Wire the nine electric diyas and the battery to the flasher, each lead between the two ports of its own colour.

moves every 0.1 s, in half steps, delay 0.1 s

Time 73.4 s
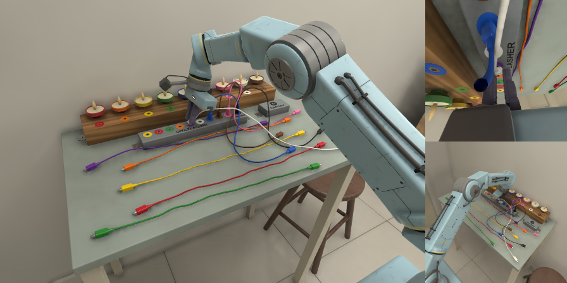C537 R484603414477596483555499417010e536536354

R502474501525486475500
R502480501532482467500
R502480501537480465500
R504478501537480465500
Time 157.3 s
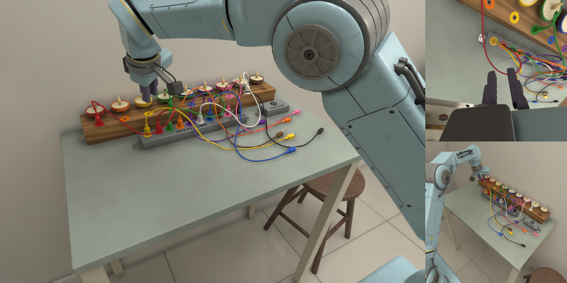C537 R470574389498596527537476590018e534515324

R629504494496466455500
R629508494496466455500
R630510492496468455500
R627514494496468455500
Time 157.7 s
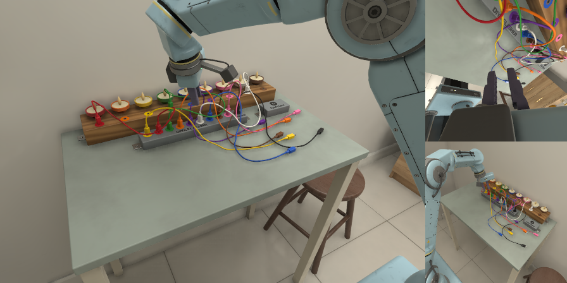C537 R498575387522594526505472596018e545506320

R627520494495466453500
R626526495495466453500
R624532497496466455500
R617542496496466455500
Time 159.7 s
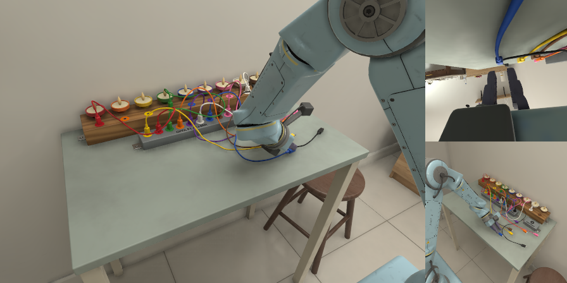C537 R556608390564564543443501582018e543509325

R510518508e488510508
R506514502e490508505
R502510501e493506502
hold
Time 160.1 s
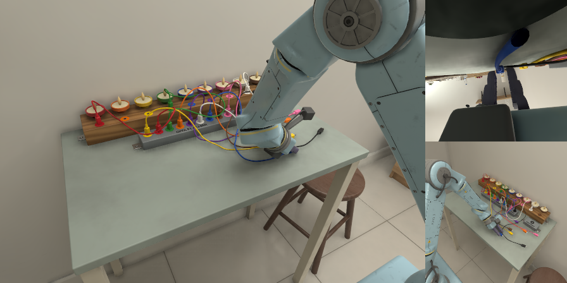C537 R558611391564564543443501582018e542511326

hold
R500500500499500502482
hold
hold
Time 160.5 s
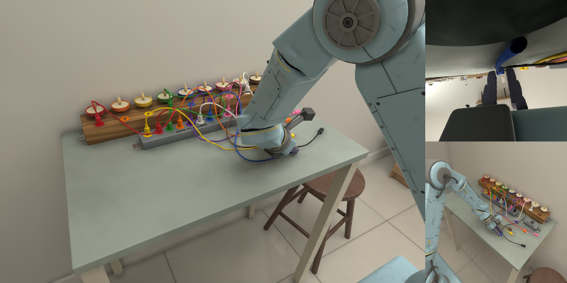C537 R558611391563564543443501582013e542511326

hold
hold
hold
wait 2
R499484502500502500500
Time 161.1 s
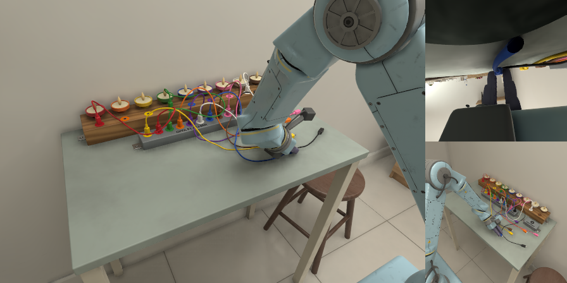C537 R558611391563564543443501582011e542511326

R497466501500504504500
R492448503502512518500
R484436509503520531500
R471426514506526541500
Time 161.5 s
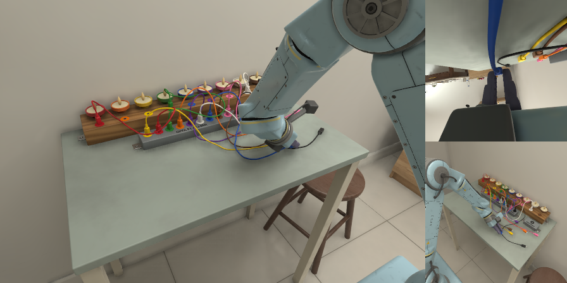C537 R556603392560570540449495586011e551504323

R458424520506530545500
R447430527505532547500
R438436532505530547500
R431446533504530545500
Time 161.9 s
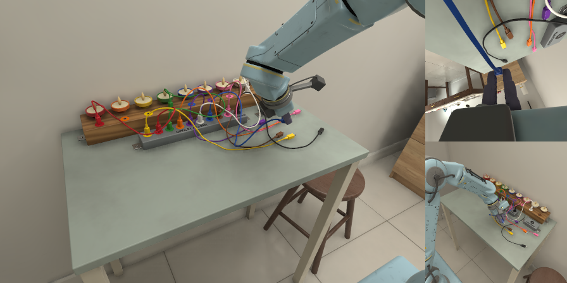C537 R548589396544584532471479593011e560499322

R425452538506530545500
R422462541505530547500
R421468542505530547500
R421476544506530545500
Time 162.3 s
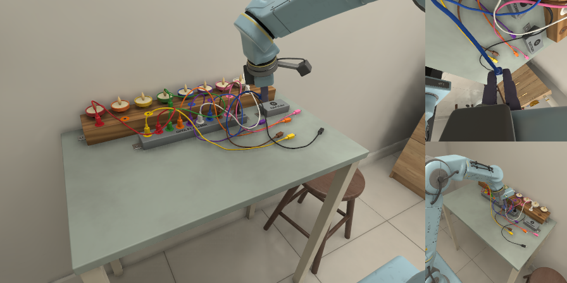C537 R530577405517594528505471595011e562500326

R415482547505530547500
R415490548505530547500
R414496550507532548500
R414504550507532548500
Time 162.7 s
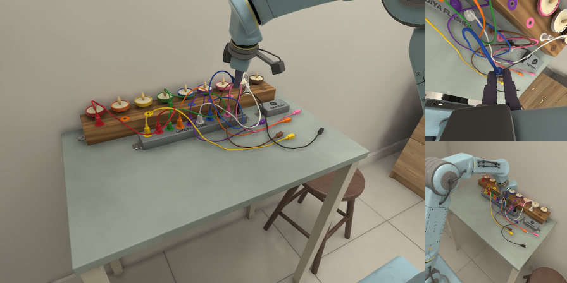C537 R514574414494595530533474591010e559503331

R418514550505530547500
R421528549505530547500
R424538548506530545500
R437548542506528539500
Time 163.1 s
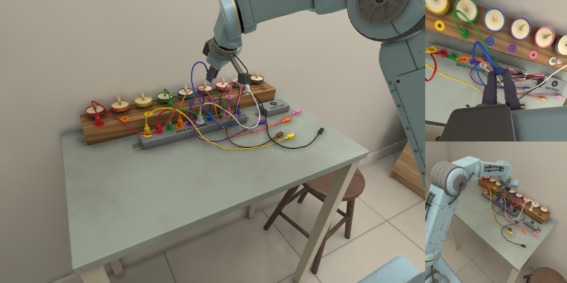C537 R494577426467586539563489577010e553511341

R453554533505522532500
R470550521504512519500
R482542512
R492532505502500501500
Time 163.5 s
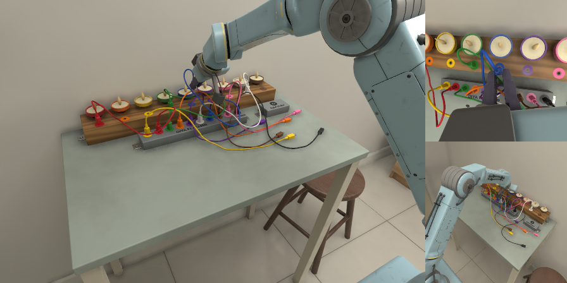C537 R485587432457577547574500568010e550517346

R497522503
R499512502
hold
hold
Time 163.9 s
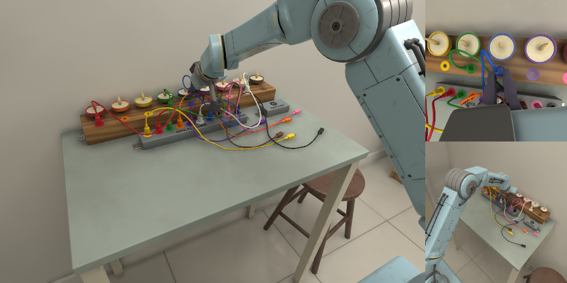C537 R484591433457577547574500568010e549519347

hold
R499512497
R500524496
R499526497
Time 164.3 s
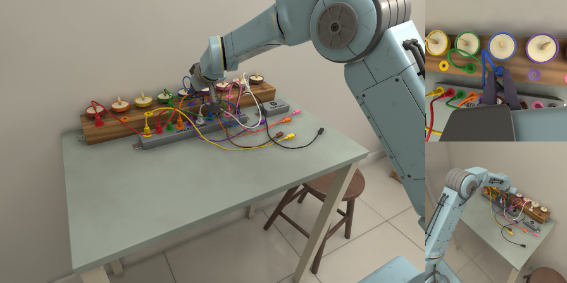C537 R484594432457577547574500568010e549519348

R500518500
R500518500
R500518500
R500520500
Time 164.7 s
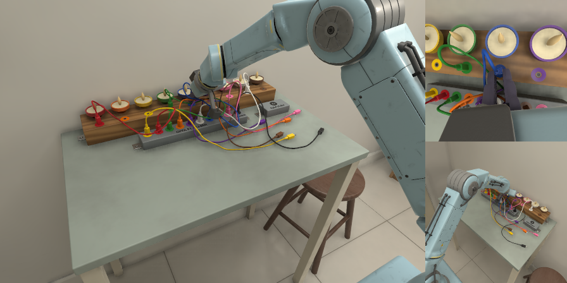C537 R484598432457577547574500568010e549521349

R500524500
R500530500
R500534500
R500530500
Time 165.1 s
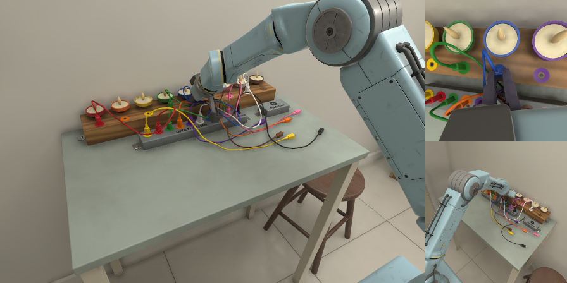C537 R484599432456576548574500568010e549521350

R500528500497500497500
R500514500
R500500500
R500496500
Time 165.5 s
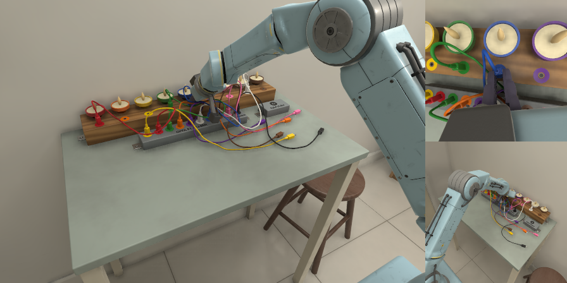C537 R484599432457576548573499568010e549521350

hold
hold
R501496498500500500510
R501496498500500500504
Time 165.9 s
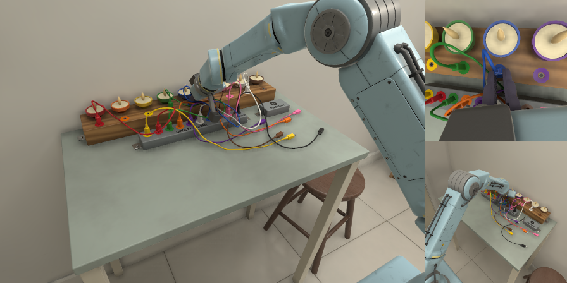C537 R484599432457577547573500568013e548521350

hold
hold
hold
hold
R500500500493500495500
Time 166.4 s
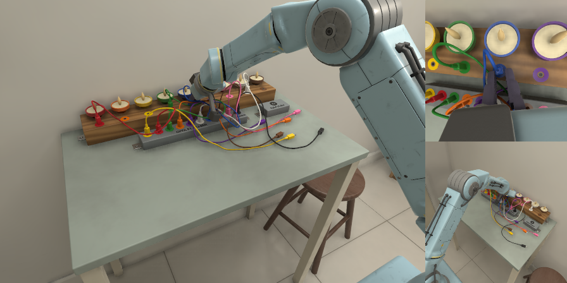C537 R484599432457577547573500568015e548521349

R501496498482500485500
R502488494475500477500e462520492
R503480493472500474500e466528500
R506470490472500472500e478530513
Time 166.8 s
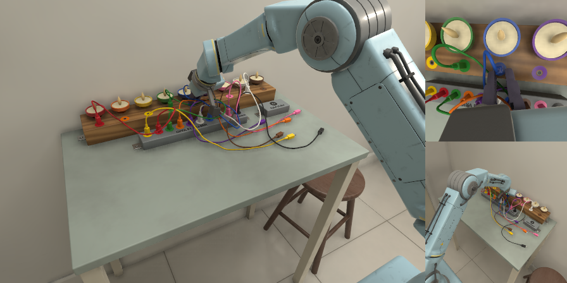C537 R484598432465586538573500568015e544523349

R511458489472500472500e488530519
R513446488478500481500e495520518
R513444488488502491500e505498504
R512444485497500497500
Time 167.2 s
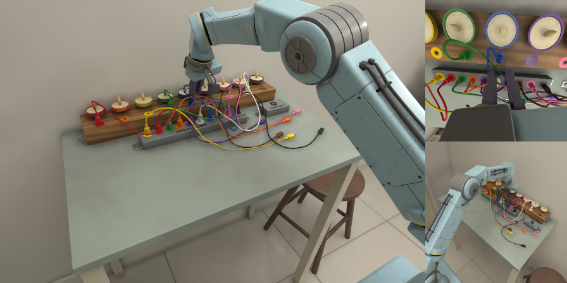C537 R486589429482596521573499568015e541529352

R510446487
R508456490
R507466494
R504478495
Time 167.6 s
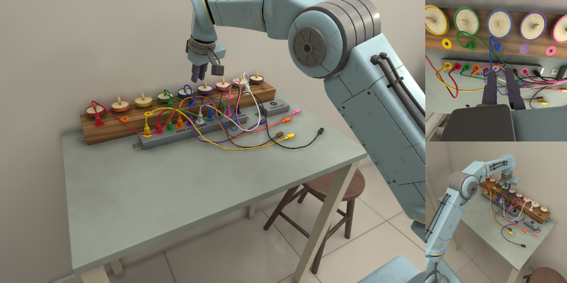C537 R488576427483597519573499568015e543524349

hold
hold
hold
R516498498500494494503
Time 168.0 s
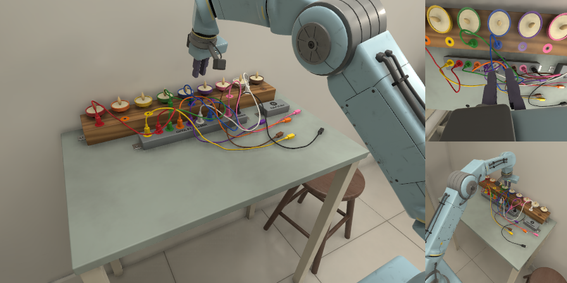C537 R489574426483597519573499568015e544524349

R535498492499486487500
R556496488499476480500
R574498486500468472500
R588496483502462468500
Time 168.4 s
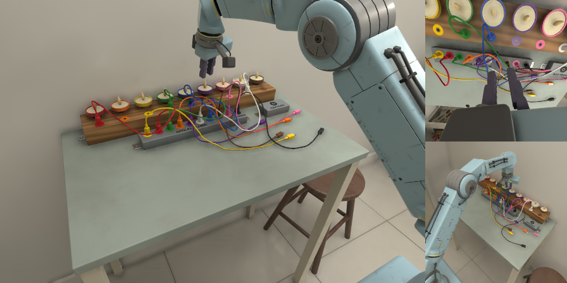C537 R498574424492598517563492577018e548519346

R593500480500460466500
R598502480499460463500
R600506481500458461500
R597508482501458464500
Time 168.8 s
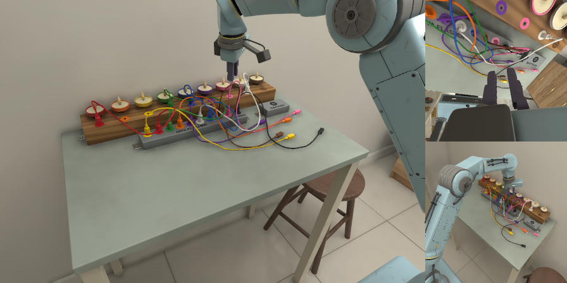C537 R516574421509598518537480591018e553513342

R595510481501458464500
R595514481499460463500
R593520480499460463500
R593522482501460464500
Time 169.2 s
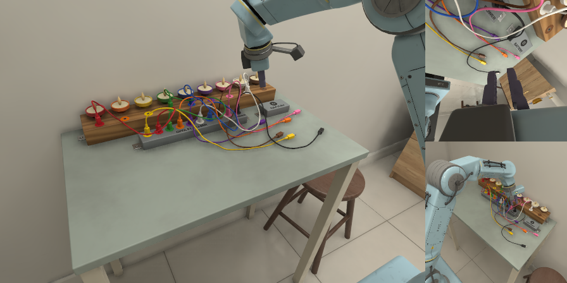C537 R539577416531592525496475597018e560504333

R593524482501458464500
R588530483501458464500
R587536485501458464500
R582542487501458464500
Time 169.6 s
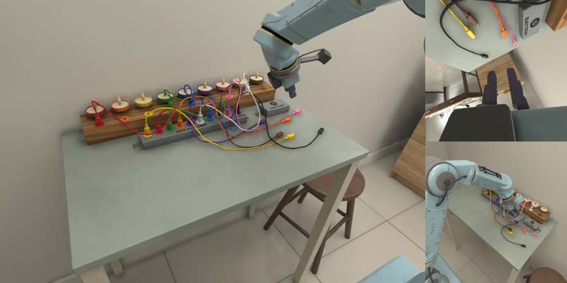C537 R559583413544581538460480589018e565499328

R578548487501460464500
R568556490500462466500
R556560494499464470500
R537556497500474478500
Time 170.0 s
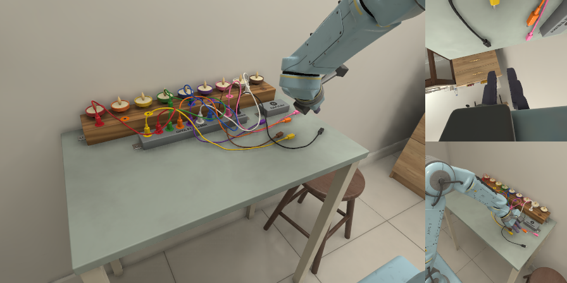C537 R576594410550569553431494572018e562501328

R520544499501486487500
R512532502500494494500
R507524503
hold
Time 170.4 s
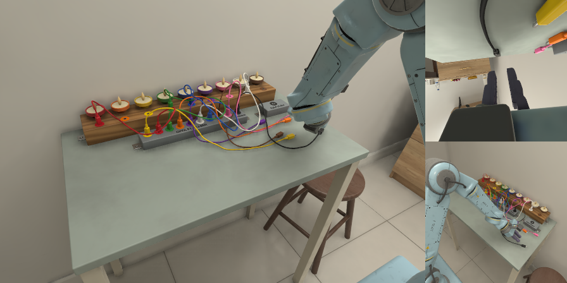C537 R580603410550564558424500565018e557505332

R500504500
hold
hold
R511506511500496500500
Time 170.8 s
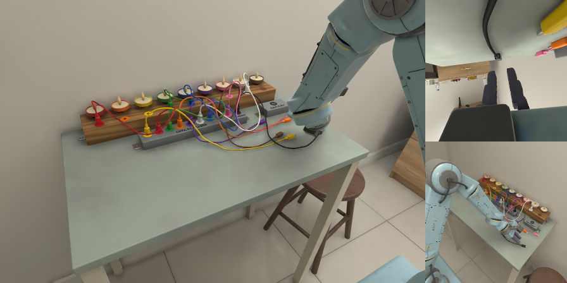C537 R580604410550564558424500565018e557505332

R521514523500492500500
R525522525498490499500
R520522521498490499500
R514520514
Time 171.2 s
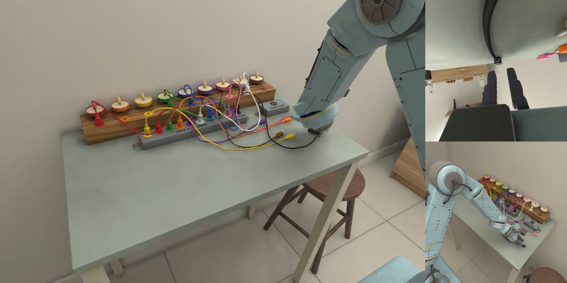C537 R584607414547565560421501561018e557507336

R507518509e490514515
R502514505
R503510503
hold
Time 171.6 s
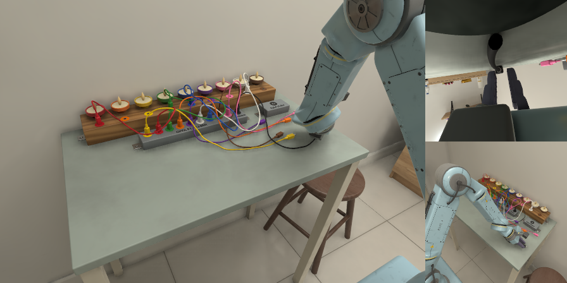C537 R586611416546565561420501560018e555510340

R500502500
hold
R500500500500500500482
hold
hold
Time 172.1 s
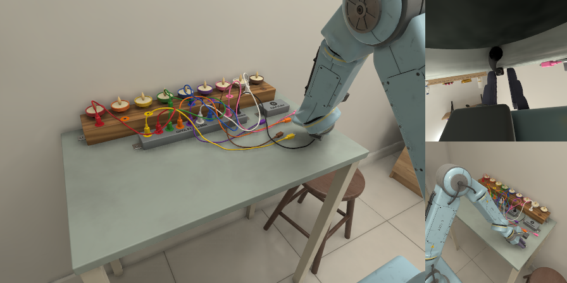C537 R586611416546565561420501560012e555510341

hold
hold
hold
hold
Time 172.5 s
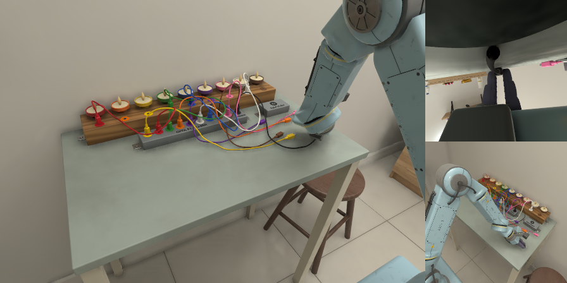C537 R586611416546565561420501560011e555510341

hold
R500486500501502503500
R500470500500504506500
R499458502500514517500e541468477
R497456503499522530500e567462481
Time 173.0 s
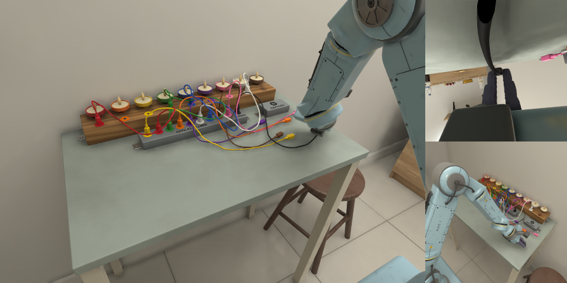C537 R586606417545567559423496564011e560506337

R496452505498528538500e586460484
R491446507497530540500e582466482
R488444508497534542500
R485446511496534543500
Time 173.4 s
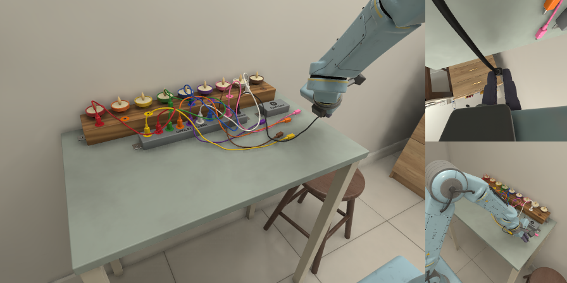C537 R584596418537578550440480577011e573500334

R482450514498532544500
R476452518499532542500
R472454521499534542500
R471458525498534544500
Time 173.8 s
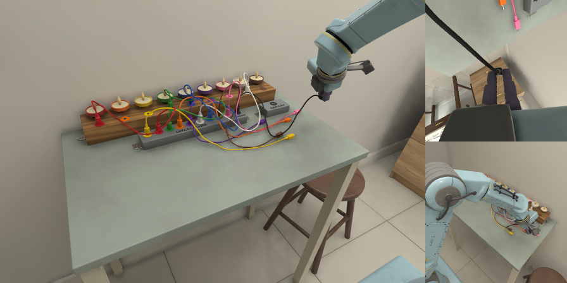C537 R579584422519590540474465590011e585497332

R468462528498532544500
R464468533499532542500
R460478538497532542500
R459486540497532542500
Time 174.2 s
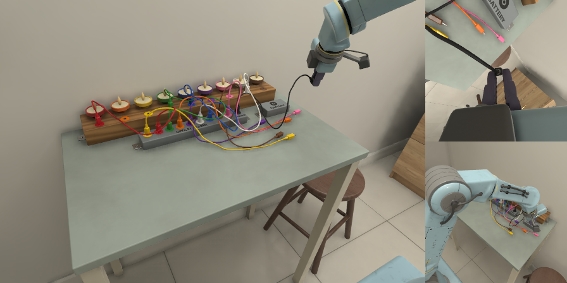C537 R571577429499593536509464593011e588498336

R458498542498534544500
R458506542499534542500
R460516542499534542500
R461526539499532542500
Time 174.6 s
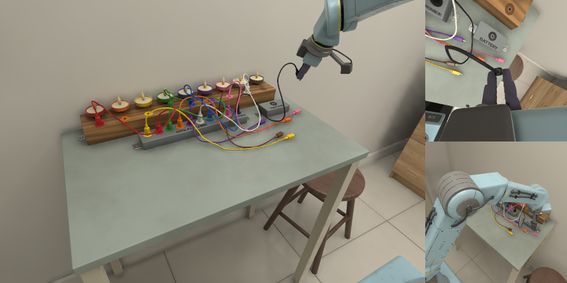C537 R562578438479590537542474587011e590503344

R465534536500532543500
R469540531499534542500
R475546527497530540500
R479550522500526534500
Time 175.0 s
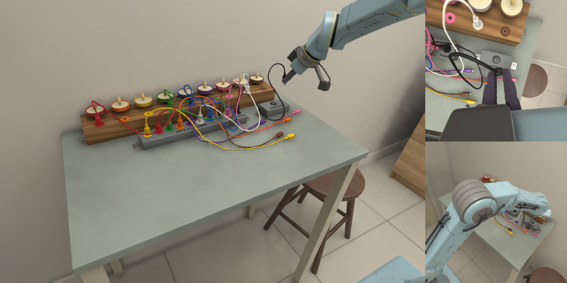C537 R555586445461581543567493574011e594508352

R485548518499518523500
R489538511
R493530506
R494522504500500500500
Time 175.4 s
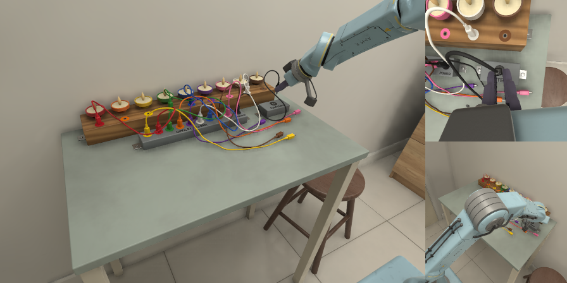C537 R552595448456577546573501568011e597513358

R497512503
hold
hold
R501504498
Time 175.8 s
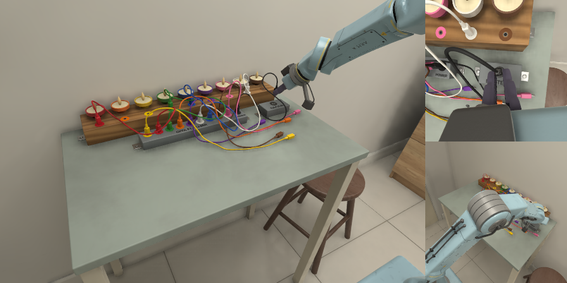C537 R552597448456577546573501568011e597513359

R499512497502500501500
R498522495504500501500
R498524495
R499520497
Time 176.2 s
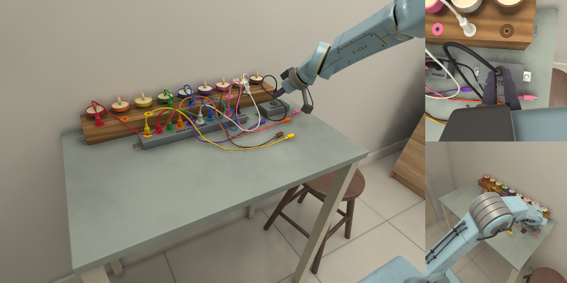C537 R552600447456576547573500568011e599514360

R500516500
R499516502
R500520500
R500524500
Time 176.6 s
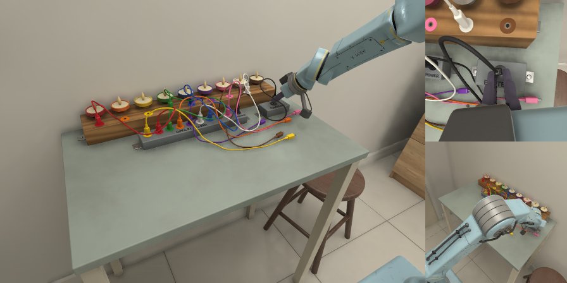C537 R552603447456576548573499568011e600516362

R500528500498500499500
R500530500
R500528500
R500526500
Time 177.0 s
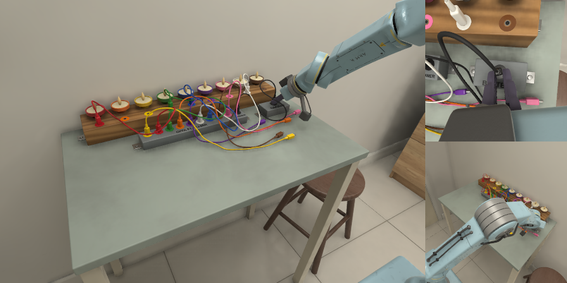C537 R552605447456575549573499568011e602517363

R500514500
R500500500
R500498500
hold
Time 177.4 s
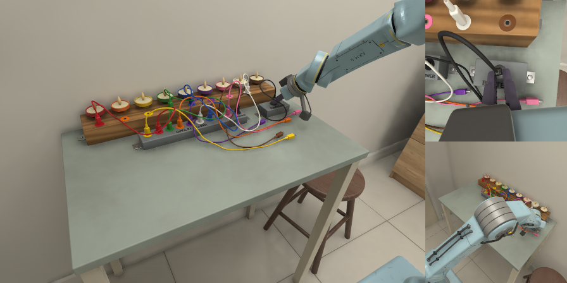C537 R552605447456576548573500568011e601517362

hold
R501498498500500500510
R501498498500500500504
R501496498494500493500
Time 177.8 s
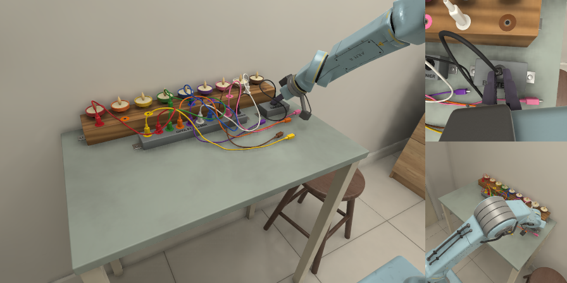C537 R552604447456576547573500568016e600517362

R499494497482500485500
R500486496475500477500
R505480493472500474500
R508468490470500471500
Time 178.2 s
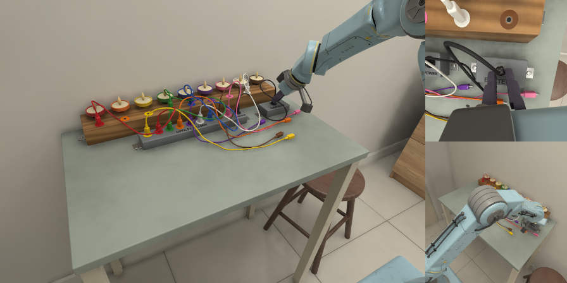C537 R552603446466587536573500568015e588515360

R511456487472502472500
R512442481477498476503
R512432475488490480500
R511430466493480478500
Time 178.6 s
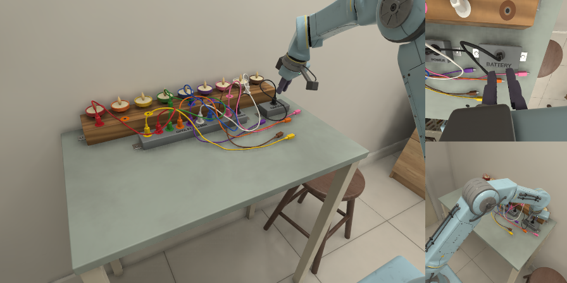C537 R555590442485597519571498570018e577514356

R506438457494468470500
R502452451495462464500
R499462442494460461500
R496472434492458460500
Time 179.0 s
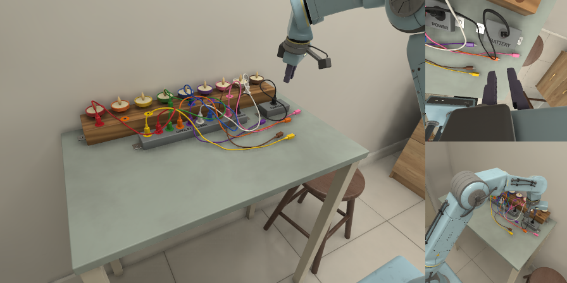C537 R556578432505599514548485586018e573508348

R492486432492458460500
R490498432494458461500
R490508432494458461500
R490520436492458460500
